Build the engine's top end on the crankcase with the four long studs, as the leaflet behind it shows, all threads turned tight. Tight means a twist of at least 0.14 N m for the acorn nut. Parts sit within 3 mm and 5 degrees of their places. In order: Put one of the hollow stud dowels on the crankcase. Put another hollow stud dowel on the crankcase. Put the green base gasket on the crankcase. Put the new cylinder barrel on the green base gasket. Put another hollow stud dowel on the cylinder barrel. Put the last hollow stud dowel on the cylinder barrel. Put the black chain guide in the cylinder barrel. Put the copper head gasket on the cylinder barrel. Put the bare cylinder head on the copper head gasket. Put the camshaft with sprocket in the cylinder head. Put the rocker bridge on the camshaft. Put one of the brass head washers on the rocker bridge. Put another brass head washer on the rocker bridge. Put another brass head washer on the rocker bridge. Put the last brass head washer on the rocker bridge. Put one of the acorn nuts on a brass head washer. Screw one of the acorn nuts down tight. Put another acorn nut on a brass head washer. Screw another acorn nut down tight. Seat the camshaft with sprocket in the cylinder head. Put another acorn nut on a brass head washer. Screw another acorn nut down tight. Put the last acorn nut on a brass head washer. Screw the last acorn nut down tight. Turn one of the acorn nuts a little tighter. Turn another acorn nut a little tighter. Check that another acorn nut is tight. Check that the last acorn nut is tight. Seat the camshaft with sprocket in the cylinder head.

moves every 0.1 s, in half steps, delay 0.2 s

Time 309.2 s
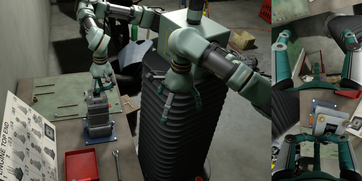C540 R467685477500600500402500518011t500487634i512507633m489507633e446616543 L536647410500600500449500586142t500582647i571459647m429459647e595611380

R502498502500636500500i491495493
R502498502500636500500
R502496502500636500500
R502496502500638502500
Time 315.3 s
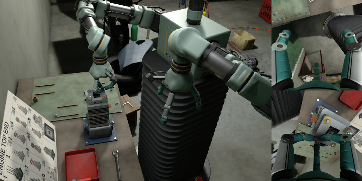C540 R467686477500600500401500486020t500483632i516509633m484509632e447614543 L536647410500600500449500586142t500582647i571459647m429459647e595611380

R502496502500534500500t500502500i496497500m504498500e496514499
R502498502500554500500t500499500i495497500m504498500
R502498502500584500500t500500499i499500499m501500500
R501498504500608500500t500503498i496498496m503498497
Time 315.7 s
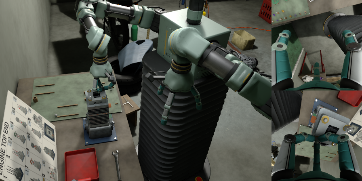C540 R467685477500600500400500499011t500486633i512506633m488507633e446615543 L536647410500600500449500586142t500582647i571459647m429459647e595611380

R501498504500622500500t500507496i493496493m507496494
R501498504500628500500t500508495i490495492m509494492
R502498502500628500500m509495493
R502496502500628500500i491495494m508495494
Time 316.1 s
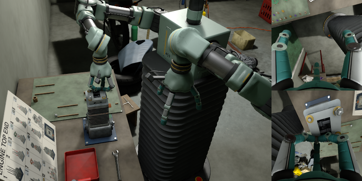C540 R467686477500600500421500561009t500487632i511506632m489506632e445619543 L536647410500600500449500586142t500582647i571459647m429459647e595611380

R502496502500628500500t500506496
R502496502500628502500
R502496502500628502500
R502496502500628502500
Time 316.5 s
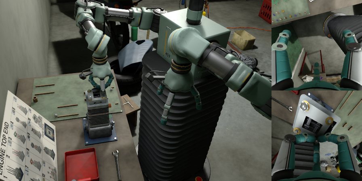C540 R467686477501600500489500599009t500488632i510506632m489506632e445623543 L536647410500600500449500586142t500582647i571459647m429459647e595611380

R502496502500628500500e497532495
R502496502500628500500
R502496502500628500500
R502496502500628500500
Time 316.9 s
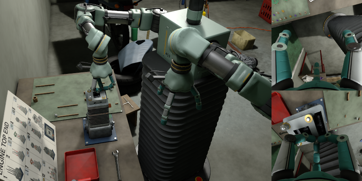C540 R467686477500600500564500576009t500488632i510506632m489506632e444627543 L536647410500600500448500586142t500582647i571459647m429459647e595611380

R502496502500628500500
R500496502500630500500
R500496502500630500500e500538492
R500496502500628500500
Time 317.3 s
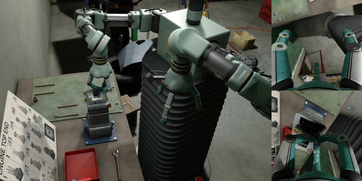C540 R467686477500600500600500506009t500488632i510506632m489506632e443633543 L536647410500600500448500586142t500582647i571459647m429459647e595611380

R502496502500628500500
R500496502500628502500
R500496502502628500500
R499496504500626500500t500506497i492493494m509495494
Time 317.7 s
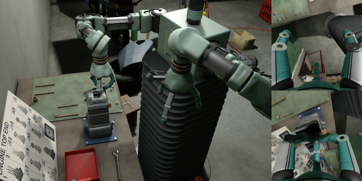C540 R467686477500600500573500432009t500488632i510506632m489506632e443640542 L536647410500600500449500586142t500582647i571459647m429459647e595611380

R501496504500610500500
R501496504500588500500
R501496504500554500500
R501496504500526500500t500505497i493495494m507496494
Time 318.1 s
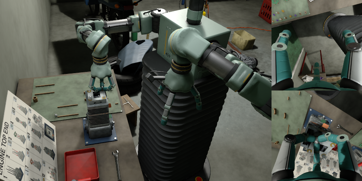C540 R467686476500600500508500400009t500488632i511506633m489506632e444645540 L536647410500600500448500586142t500582647i571459647m429459647e595611380

Rt500504497i494496495m506497495
Ri494495495m506496495
hold
Ri494496495
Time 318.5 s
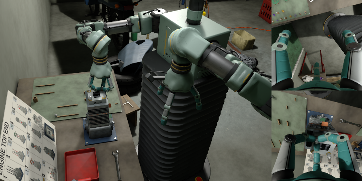C540 R467686477500600500490500400009t500487632i511506633m489506632e444647540 L536647410500600500449500586142t500582647i571459647m429459647e595611380

Ri493495494m507496495
R501496504500498500500t500502498i496497497m504498497
R502496502500496500500t500500501i500500501m501500500
R502496502500486500500t500498500i501501500m499501500
R502494502500472500500t500497500i503501500m497501500
R501492504500446500500t500496499i504502499m497502499
R500490502500416500500e497478506
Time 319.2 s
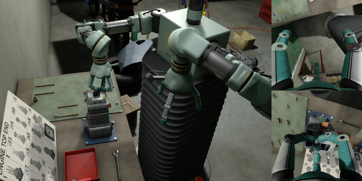C540 R467686477500600500496500400012t500486633i512507633m488507633e444647540 L536647410500600500449500586142t500582647i571459647m429459647e595611380

R500492502498390500500t500498500m498501500
R502494502498378500500i501501500
R501496504500376500500
R502498502500374500500
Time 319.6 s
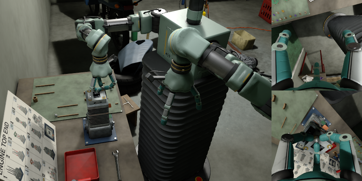C540 R467684476500600500548500412019t500482632i515508632m485508632e444643540 L536647410500600500449500586142t500582647i571459647m429459647e595611380

R502498502500374500500
R502498502500374500500
R502496502498376500500
R501496504500376500500
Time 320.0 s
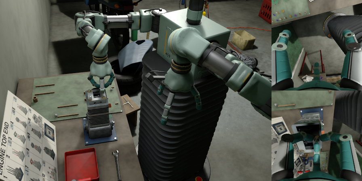C540 R467684476500600500596500473019t500482632i515509632m485508632e443636541 L536647410500600500448500586142t500582647i571459647m429459647e595611380

R501496504500376500500
R501498504500374500500
R502500502500374498500e502482502
R502500502500374498500
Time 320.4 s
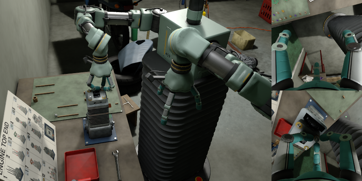C540 R467684477500600500587500549019t500482632i515509632m485508632e444629542 L536647410500600500449500586142t500582647i571459647m429459647e595611380

R502502502498386500500
R501504504498406500500
R501504504500436500500
R499502504500466500500
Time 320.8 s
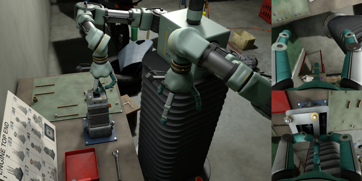C540 R468685476500600500530500595019t500482632i515509632m485508632e444625543 L536647410500600500449500586142t500582647i571459647m429459647e595611380

R500498502
hold
hold
Rt500504500i496498500m503499501
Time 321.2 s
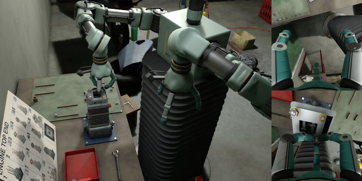C540 R467686476500600500509500600019t500482632i515509632m485508632e444624543 L536647410500600500449500586142t500582647i571459647m429459647e595611380

Rt500505500m504498501
Rt500505500i496498500
R502498502t500504500i496498500m504497500
Rt500499500i499500500m505497500
Rt500504497i493496495m507496495
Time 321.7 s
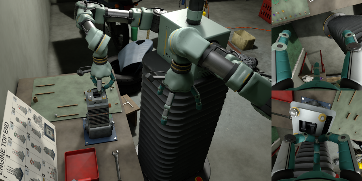C540 R467686476500600500509500600011t500487633i512507633m488507633e444624543 L536647410500600500449500586142t500582647i571459647m429459647e595611380

Rt500514488i480489481m519489481
Rt500523480i471484467m527484466
R502498502500504500500t500524478i470483463m529483463
R502496502500522500500i471482465
R502494502500542500500t500523479
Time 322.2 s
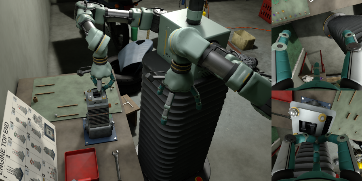C540 R467686477500600500509500600008t500488631i510507632m490505632e444624543 L536647410500600500449500586142t500582647i571459647m429459647e595611380

R500494502500556500500
R502496502500560500500i471482464m530484463
R501496504500560502500
R501496504500560502500
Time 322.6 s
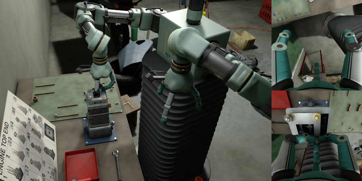C540 R467686476500600500535499594008t500489631i510507632m490505632e444626543 L536647410500600500449500586142t500582647i571459647m429459647e595611380

R501496504500560500500
R501496504500562500500
R502496502500562500500
R502496502500562500500
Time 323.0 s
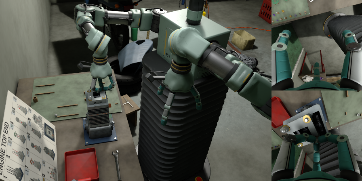C540 R467686476500600500567500574008t500489631i510507632m490505632e444628543 L536647410500600500448500586142t500582647i571459647m429459647e595611380

R502496502498560500500
R501496504500558500500i472481464
R501496504500546500500
R501496504500534500500
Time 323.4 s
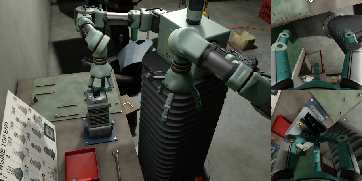C540 R467686476500600500590500544008t500489631i510507632m490505632e444630543 L536647410500600500449500586142t500582647i571459647m429459647e595611380

R501496504500524502500
R501498504500498500500
hold
hold
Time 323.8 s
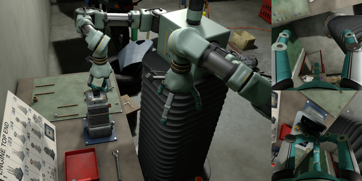C540 R467686476500600500597500525008t500488631i510507632m490505632e443632543 L536647410500600500448500586142t500582647i571459647m429459647e595611380

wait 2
R501496504t500519484i475483472m527487471
Rt500508495i489492491m512494491
R501494504t500499500i500500501m500500501
R501490504t500498500i501501500m499501500
R502480502t500497500i503502500m497502500
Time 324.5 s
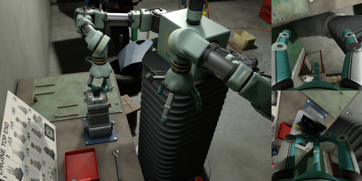C540 R467686476501600500596499529008t500488632i510507632m490505632e444631543 L536647410500600500449500586142t500582647i571459647m429459647e595611380

R497470504500502500500t500496499i504502499m497502499
R478466518500512502500t500495500i505502500m496503499
R457472533500524502500t500497500
R445496543498534500500t500498501m498502500
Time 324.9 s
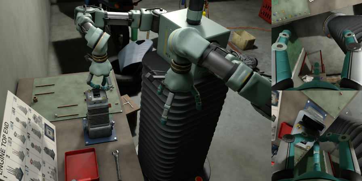C540 R467682477500600501596499529015t500484632i513509632m486507633e444630543 L536647410500600500449500586142t500582647i571459647m429459647e595611380

R447518541498534500500i501500500
R466530528500524500500
R485526513
R497516504
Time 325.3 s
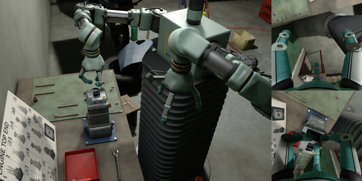C540 R458682483500600500600500510022t500481632i516510633m484509632e443629551 L536647410500600500449500586142t500582647i571459647m429459647e595611380

R502508502
R502502502
hold
hold
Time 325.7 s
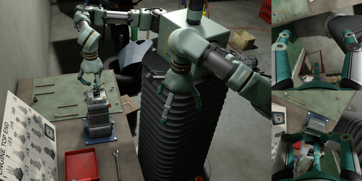C540 R457686484500600500600500507022t500481633i516509633m484509632e442632553 L536647410500600500448500586142t500582647i571459647m429459647e595611380

hold
R501500504
R501502504
R501504504
hold
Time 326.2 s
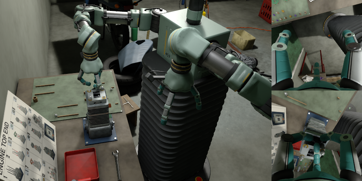C540 R456686484500600500600500507022t500481633i516509633m484509633e442632553 L536647410500600500449500586142t500582647i571459647m429459647e595611380

R501502504
hold
hold
R500500502
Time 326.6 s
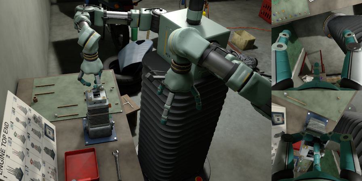C540 R456687484500600500600500507022t500481633i516509633m484509632e442633553 L536647410500600500449500586142t500582647i571459647m429459647e595611380

hold
hold
R500500502
R498500502
hold
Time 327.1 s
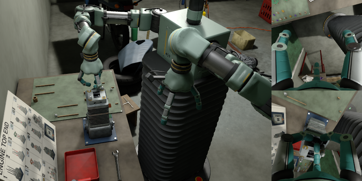C540 R456687484500600500600500507021t500481633i516509633m484509632e442633553 L536647410500600500449500586142t500582647i571459647m429459647e595611380

R497498504m499500501
hold
R499494504
R502492502m499499501
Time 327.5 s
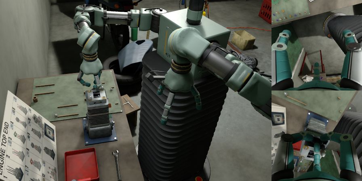C540 R456687484500600500600500507021t500481633i516509633m484510632e442633553 L536647410500600500449500586142t500582647i571459647m429459647e595611380

R502490502m499499501
R502490502
Rm501500500
R502496502
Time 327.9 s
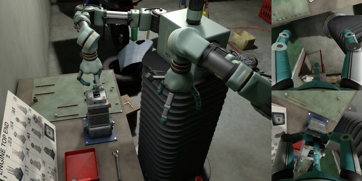C540 R456686484500600500600500507022t500481633i516509633m483509633e442632553 L536647410500600500449500586142t500582647i571459647m429459647e595611380

hold
hold
R504498503494506499500
R507498503489514496500
R509498506483520495500
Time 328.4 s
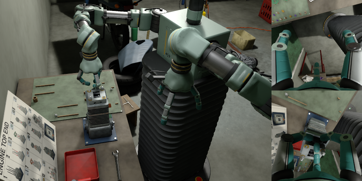C540 R456686484500600500600500507021t500481633i516509633m484509633e442632553 L536647410500600500449500586142t500582647i571459647m429459647e595611380

R509498506479524494500
R511500506477524492500
R511502506477524492500
R511504506480524490500
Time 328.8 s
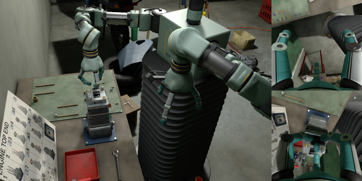C540 R457686484503599489600497495021t500481633i516509633m484509633e442636558 L536647410500600500449500586142t500582647i571459647m429459647e595611380

R509504504480524490500
R511504504480524488500
R509506504480524488500
R509506504482520488500
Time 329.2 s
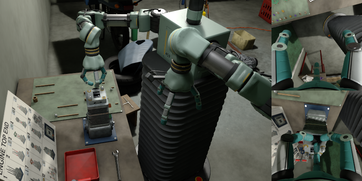C540 R459687484506597475597489480021t500481633i516509633m484509633e442644565 L536647410500600500448500586142t500582647i571459647m429459647e595611380

R507504503485516491500
hold
hold
hold
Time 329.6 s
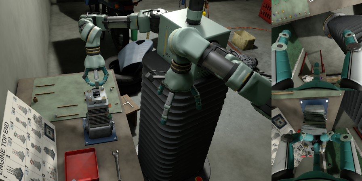C540 R461688484509593464593480470021t500481633i516509633m484509633e443651572 L536647410500600500449500586142t500582647i571459647m429459647e595611380

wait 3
R502498502
R502500502
R500502502
R500504502
hold
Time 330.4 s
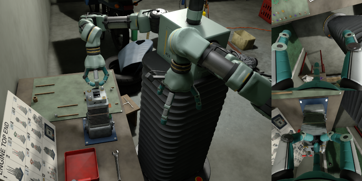C540 R461688484509593464593480470021t500481633i516509633m484509633e443652572 L536647410500600500449500586142t500582647i571459647m429459647e595611380

Rm499500500
hold
R500502500
hold
